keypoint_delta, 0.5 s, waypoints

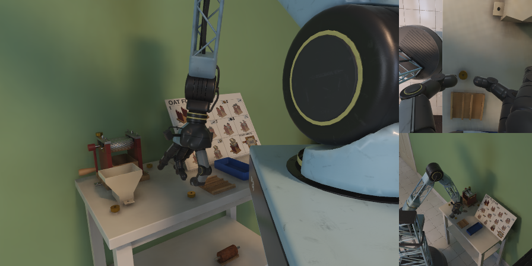R -44 305 717, -17 98 -12, -58 0 82, 32, tips 0 -29 157, 30 125 157, 0 26 160, -30 124 157. Base. Camera 1155, -1 22 98, 100 4 0

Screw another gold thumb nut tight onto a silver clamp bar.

R505544498496501503502501496t500502500i500500500m500500500r500500500 B500500500
